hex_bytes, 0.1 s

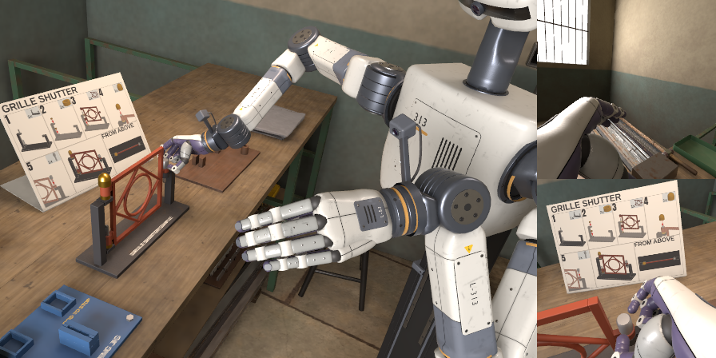R -197 666 1118, -55 70 -45, -62 1 78, 18, tips 17 24 106, 17 70 108, 7 44 71, -10 40 62, -22 40 56. L 52 341 458, -78 58 23, 54 42 73, 96, tips 15 12 123, 21 -106 124, 4 -106 125, -13 -107 122, -28 -104 102. Camera 811, 7 51 86, 99 -14 0

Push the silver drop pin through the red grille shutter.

81A802769800800800C3F7F27C68157F283F81F8008008008017FF81280A7FD811800800800800800800000800800800800800800800800800800800800800800800
